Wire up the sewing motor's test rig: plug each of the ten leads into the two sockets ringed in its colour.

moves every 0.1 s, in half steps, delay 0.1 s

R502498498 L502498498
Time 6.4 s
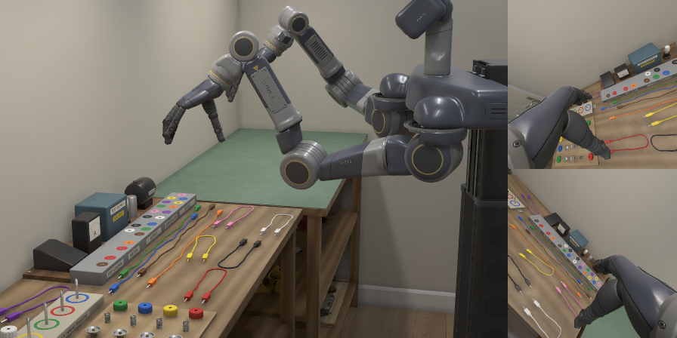C514 R497578774500600500400500499096t515488623i521606624m504606625r487607622l472604602e566577815 L464587680500600500600500501096t515512623i521394624m504394625r487393622l472396602e527602675

R502492498 L502494498
R502480498e498482500 L502480498e500482500
R504466496e500468500 L504466496e500468500
R504464496e500466500 L504462496e500464500
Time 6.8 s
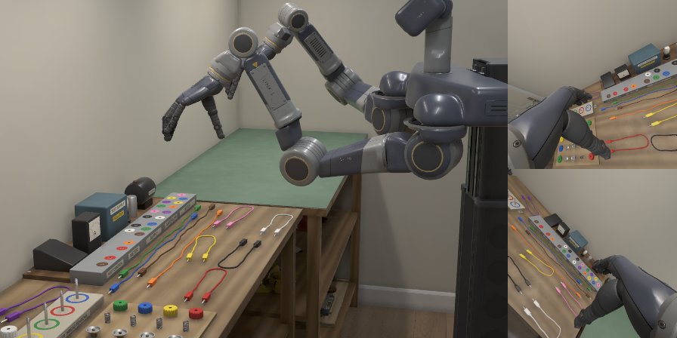C514 R496575774500600500400500499096t515488623i521606624m504606625r487607622l472604602e566575815 L464584680500600500600500501096t515512623i521394624m504394625r487393622l472396602e527600675

R504472498e498474500 L504474498e500474500
L502488498
hold
hold
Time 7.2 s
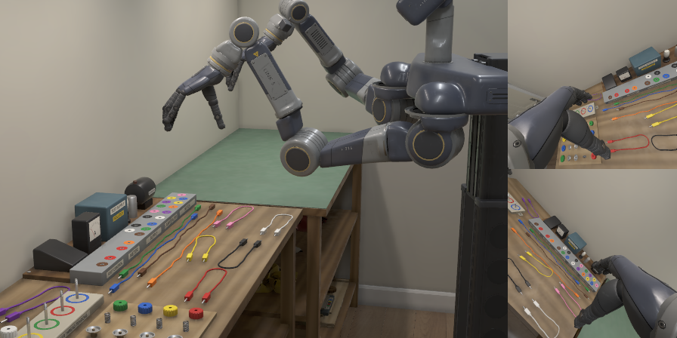C514 R497571774500600500400500499096t515488623i521606624m504606625r487607622l472604602e566570815 L464580680500600500600500501096t515512623i521394624m504394625r487393622l472396602e527595676

hold
hold
hold
Li499500500m500508500r500502501
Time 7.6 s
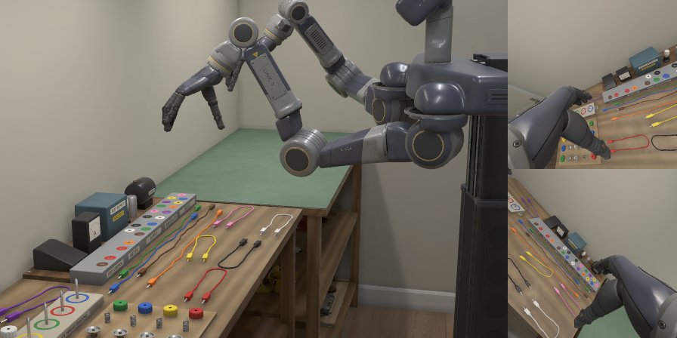C514 R497571774500600500400500499096t515488623i521606624m504606625r487607622l472604602e566570815 L464580680500600500600500501096t515512623i521394624m504394625r487393622l472396602e527595675

Li497500500m500530494r500525500l501510505
Li495500500m501553474r501555484l504540505
Li495500500m502551453r502559458l507562483
Lm502530457r502538446l506552457
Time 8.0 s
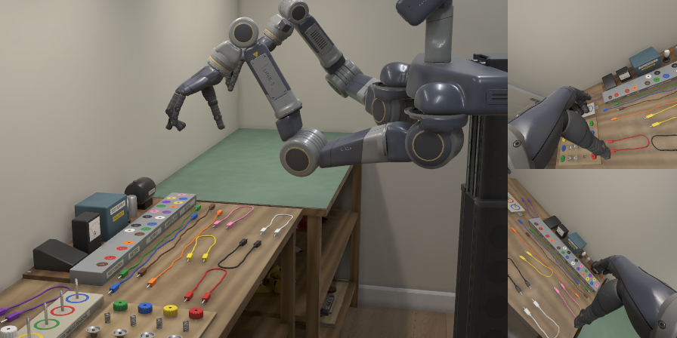C514 R496571774500600500400500499096t515488623i521606624m504606625r487607622l472604602e566570815 L464580680500600500600500501081t515512623i517395624m505438610r488436615l474423610e527595675

Lm501509475r501513462l503524456
Lr501502484l500502475
Lr500500496l500499491
Ll500500496
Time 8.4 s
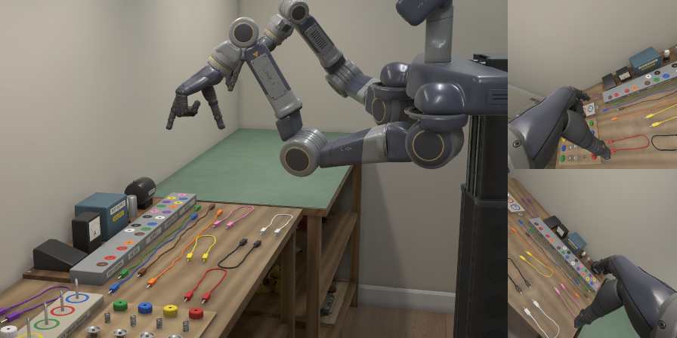C514 R497571774500600500400500499096t515488623i521606624m504606625r487607622l472604602e566570815 L464580680500600500600500501072t515512623i515395624m506456575r490460567l478461563e527595675

Rm500498500 Ll501500498
Ri498500500m500481499r500489501l500498501
Ri496500500m500456485r500458494l502476507
Ri495500500m502445462r502437467l506446496 Ll500500499
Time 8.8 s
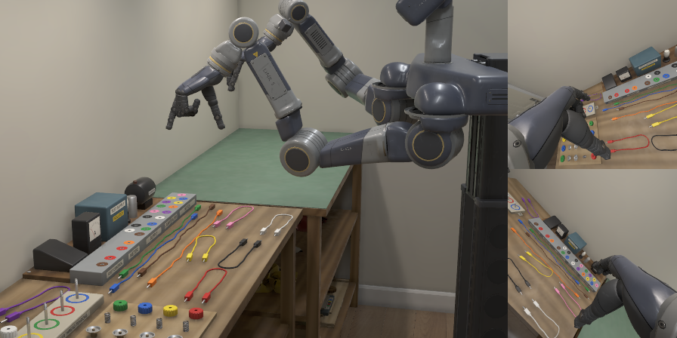C514 R497571774500600500400500499096t515488623i520606624m504594625r487600622l472602603e566570815 L464580680500600500600500501072t515512623i515395624m506456575r490460566l479461560e527595675

Rm502459456r503449447l507439468
Ri498500500m502482469r502476456l505461455
Rr501496479l501489465
Rm500499494l500501484
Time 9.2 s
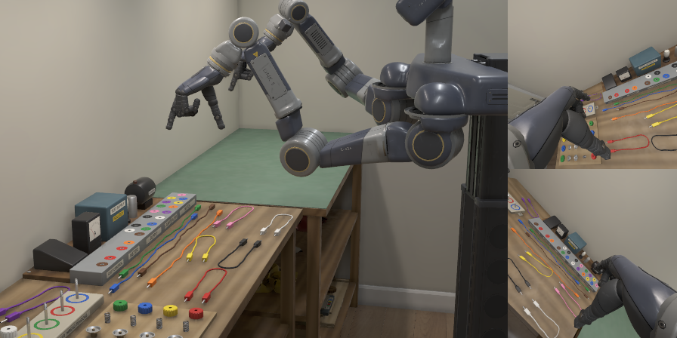C514 R497571774500600500400500499071t515488623i516604624m506544582r490539574l479538577e566570815 L464580680500600500600500501072t515512623i515395624m506456575r490460566l478461560e527595675

Rm500500495r500500498l500501494
Rr500501496l501500497
L502498496
Rr500500498 L498496490500500502500
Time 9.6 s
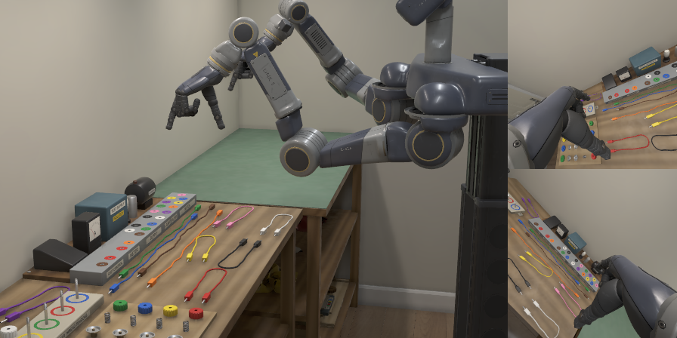C514 R497571774500600500400500499072t515488623i516605624m506544574r490540567l479539560e566570815 L464580680500600500600500501072t515512623i515395624m506456575r490460566l478461560e527595675

Rr500500499 L492494482500502504500e490500480
L488492474500502506500e484502466
L486490468500504508500e482504460
L482490460500504508500e482504456
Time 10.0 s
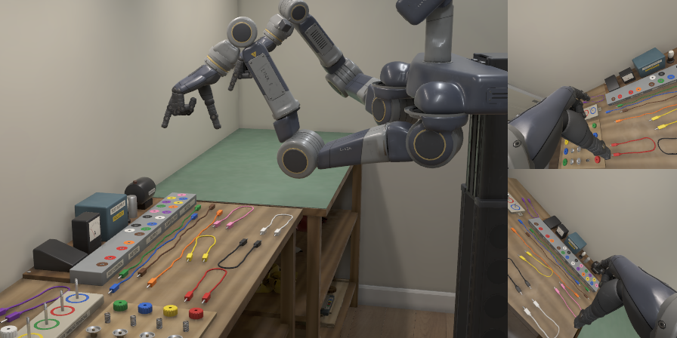C514 R497571774500600500400500499072t515488623i516605624m506544574r490540566l479539560e566570815 L461578676497600499600503500072t515512623i515395624m506456575r490460566l478461560e525595671

L480490454500506510500e480504444
L480488450500506510500e480506432
L480492442498506510500e482506426
L482494436496508510500e484504416
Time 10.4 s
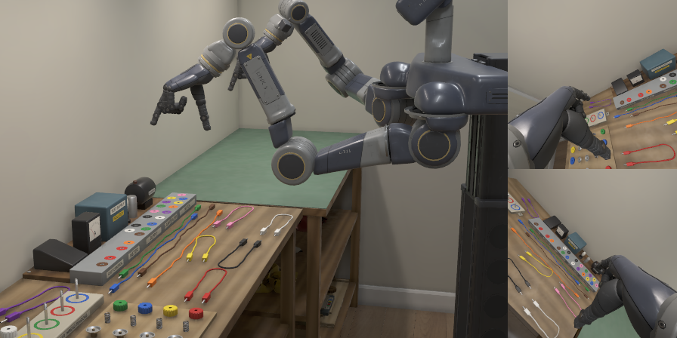C514 R497571774500600500400500499072t515488623i516605624m506544574r490540566l479539560e566570815 L456576666490599499599510495072t515512623i515395624m506456575r490460566l478461560e521596659

L484496432496510508500e490506408
L488502430498510506500e496506404
L494508426498512506500e504508398
L500516424496512504500e514512392
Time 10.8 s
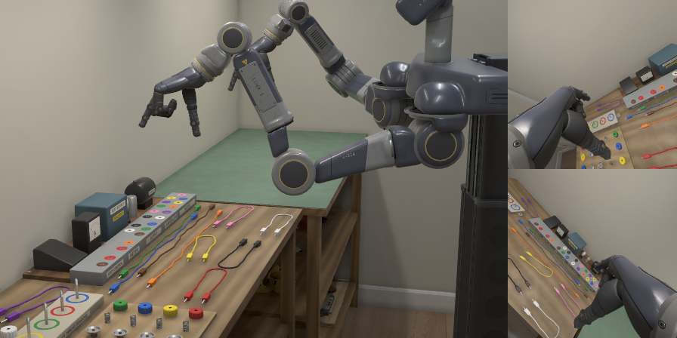C514 R497571774500600500400500499072t515488623i516605624m506544574r490540566l479539560e566570815 L452576651484599497598515487072t515512623i515395624m506456575r490460566l478461560e519597639

L506522422498512500500e522508392
L514528422500512496500e532508392
L522536422502512494500e540506394
L528542424506512490500e550506398
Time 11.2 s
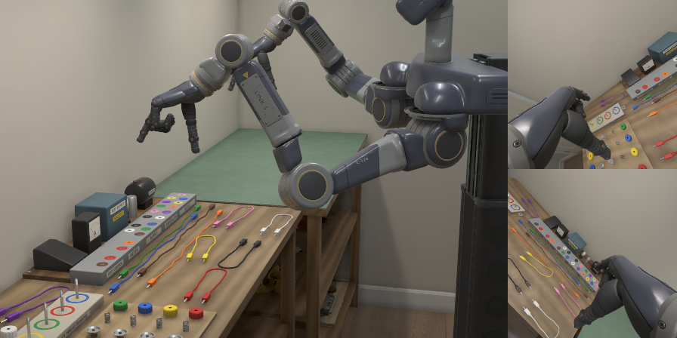C514 R497571774500600500400500499072t515488623i516605624m506544574r490540566l479539560e566570815 L454582634485599496597514478072t515512623i515395624m506456575r490460566l478461559e523599615

L536544426508510488500e558502402
L544548430510508488500e566504408
L550550434514508486500e572506418
L556548438518506486500e574504428
